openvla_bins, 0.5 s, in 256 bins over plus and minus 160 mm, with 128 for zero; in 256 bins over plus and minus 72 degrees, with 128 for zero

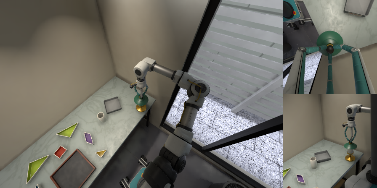R -2 13 922, 0 58 81, -4 -81 58, 26, tips 0 -19 198, 17 9 200, -17 11 199. Base. Camera 975, 0 -58 -81

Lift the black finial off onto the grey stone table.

128 128 127 128 187 210 54 128 124 129 133 131 128 126 130 128 128 128 128
